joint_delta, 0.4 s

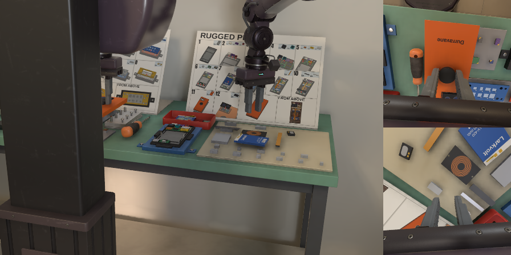R joints 81 35 -102 66 -71 0 78, 570 -253 923, 0 0 -100, -70 72 0, 26. L joints 78 43 -96 109 -79 -13 155, 412 158 953, 0 0 -100, 0 100 0, 28. Torso joints 841. Base. Camera -723 -377 1283, 92 22 -31, 24 -97 2

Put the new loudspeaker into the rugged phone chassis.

R485595525492497501636500 L501500501500499501500472 T499 B500500500
